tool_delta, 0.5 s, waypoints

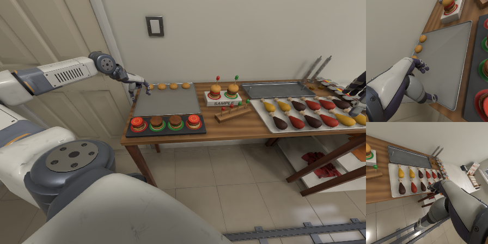R 460 209 276, 0 100 0, 61 0 79, 96, tips 15 -12 123, 21 106 124, 4 106 125, -13 107 122, -28 104 102. L -218 385 545, 0 100 0, -66 0 -75, 72, tips 14 -3 125, 24 -90 125, 7 -90 125, -10 -41 65, -21 -39 59. Base. Head 38 47. Camera 473, 0 73 68, 100 0 0

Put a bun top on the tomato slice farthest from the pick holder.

R500500500500500500500 L359353536500499500501t500500500i500501500m500501500r500501501l500500500 B500500500
